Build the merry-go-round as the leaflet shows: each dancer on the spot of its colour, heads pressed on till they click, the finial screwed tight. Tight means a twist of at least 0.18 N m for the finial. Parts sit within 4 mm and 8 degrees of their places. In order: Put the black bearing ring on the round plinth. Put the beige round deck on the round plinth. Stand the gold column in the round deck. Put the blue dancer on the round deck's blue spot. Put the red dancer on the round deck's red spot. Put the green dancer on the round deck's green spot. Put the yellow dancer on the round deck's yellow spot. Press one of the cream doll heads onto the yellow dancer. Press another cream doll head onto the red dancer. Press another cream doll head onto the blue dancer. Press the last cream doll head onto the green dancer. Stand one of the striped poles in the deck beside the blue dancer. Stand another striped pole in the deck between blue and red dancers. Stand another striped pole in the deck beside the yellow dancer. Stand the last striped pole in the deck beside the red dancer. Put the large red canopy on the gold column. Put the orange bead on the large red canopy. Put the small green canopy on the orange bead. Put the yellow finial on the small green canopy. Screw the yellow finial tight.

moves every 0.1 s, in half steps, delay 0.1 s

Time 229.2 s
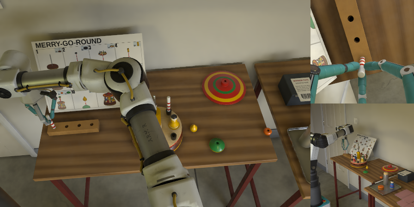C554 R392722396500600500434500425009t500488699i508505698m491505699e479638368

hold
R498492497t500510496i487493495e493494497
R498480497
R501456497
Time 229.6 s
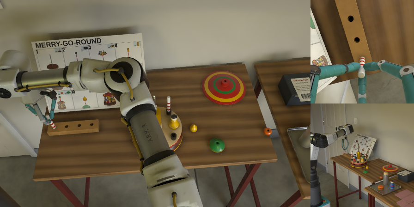C554 R391722396500600500434500425007t500490698i507505698m491505698e479637368

R502428496
R515402491e518452496
R536388478e541436498
R560384468e569428502
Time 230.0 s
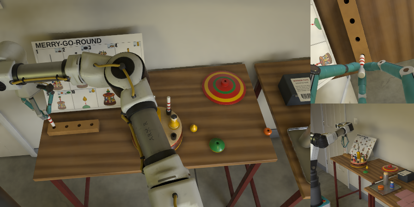C554 R393711395500600500434500425007t500490698i507505698m491505698e480632368

R584390460e590432506
R599402455e608438504
R612412453e619446502
R621424452e621452498
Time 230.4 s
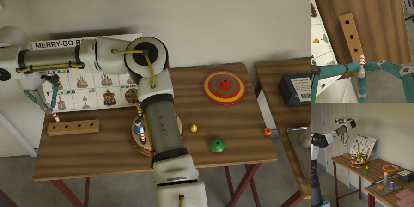C554 R405694390500600501434501425007t500490698i507505698m491505698e493621368

R627430455e630460493
R631438457e631466488
R635446460e631474483
R637454463e634480477
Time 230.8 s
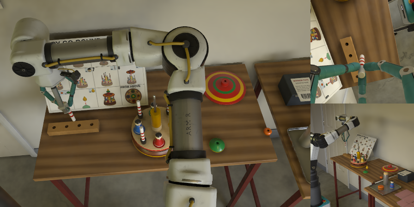C554 R425684383500600501434501425007t500490698i507505698m491505698e514613367

R639458466e635488471
R642466471e636496466
R644470475
R645478479
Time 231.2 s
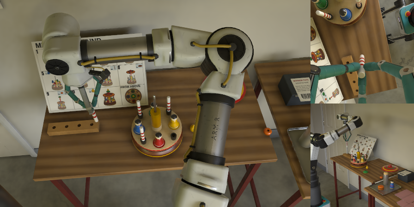C554 R447678378499600501434500425007t500490698i507505698m491505698e535610362

R648484484
R646494490e634530443
R647502494
R645512500
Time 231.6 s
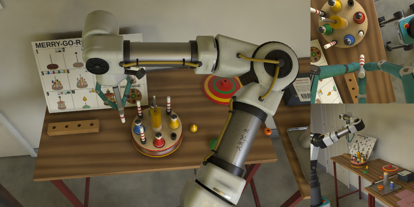C554 R471676376499600501434500425007t500490698i507505698m491505698e557614355

R645524503
R639542509
R631560511e601572431
R612578511e587570435
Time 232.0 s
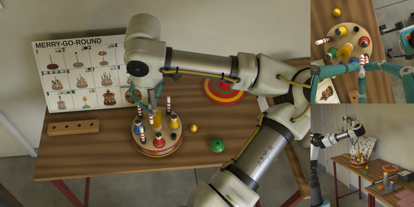C554 R494680376499600500434500425007t500490698i507505698m491505698e576622344

R591596510
R562598506
R537586503
R519560500
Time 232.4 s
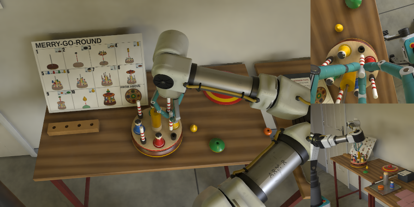C554 R508695378500600500434500425007t500490698i507505698m491505698e587632336

R506534499
hold
hold
hold
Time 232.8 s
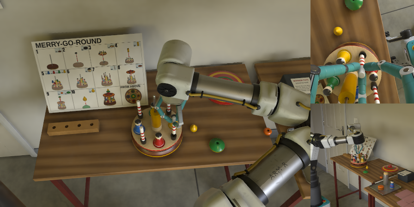C554 R510701378500600500434500425007t500490698i507505698m491505698e589636334

hold
R498498497
R497502495
R497506495501500502500
R497508495
R497510495
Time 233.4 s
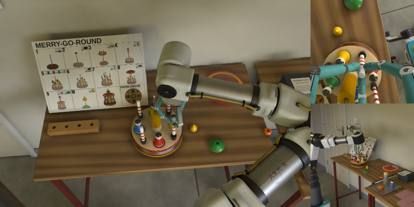C554 R509702378500600500434500425007t500490698i507505698m491505698e589637334

R498512497
R498512497
R498512497t500509497m513490494
R498512497
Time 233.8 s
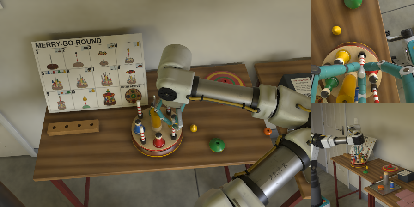C554 R509704378499600501434500425007t500490698i507505698m491505698e590638334

R499512498
R499512498
R499512498
R498512497
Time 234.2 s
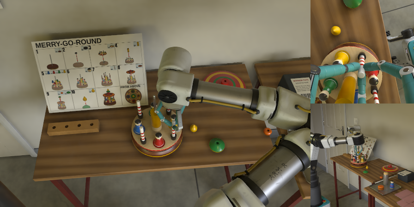C554 R509706378500600501434500425007t500489698i507504698m491504698e590639334

R498512497
R498510497
R499506498
Ri488493495m514492494
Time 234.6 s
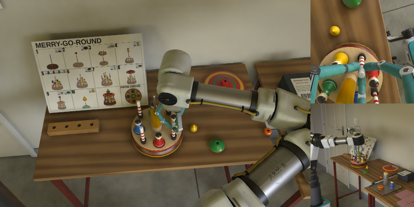C554 R509708378499600501434500425007t500489698i507504698m491504698e590640334

hold
hold
Rt500507498i491495497m511493496
Rt500502499i497498499m504498499
R498496497t500499500i501500500m499500500
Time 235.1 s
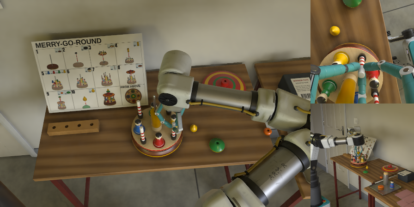C554 R509709378499600501434500425007t500489698i508505698m491505699e590640334

Rt500499500i501501500m499501500
Rt500499500i501501500m498501500
Rt500498500i502501500m498501500
Rt500494500i506503500m495503500
R497494499t500488500i512507500m490506500
R497478499t500488501i512507501m489507501
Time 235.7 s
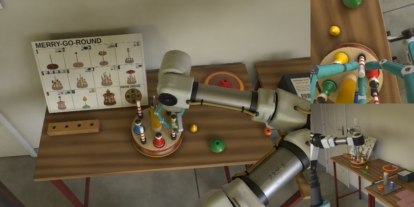C554 R509708378499600501434500425016t500485699i511507699m487507699e590640334

R499460498t500492501i509505501
R503446505e502482492
R513442513e502480492
R532450541
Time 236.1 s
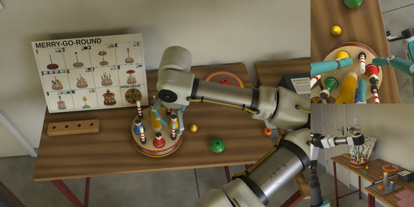C554 R509704378499600501434500425042t500472699i524514700m476514700e590638334

R552462566
R573478592
R584492606
R591504613
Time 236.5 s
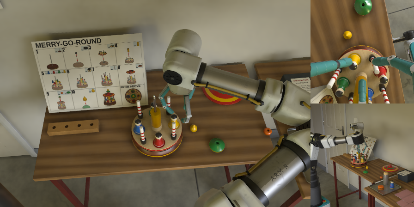C554 R516698387499600500434500425043t500472699i524514700m476514700e590637333

R592514615e492508510
R593522614
R592526615
R592530615
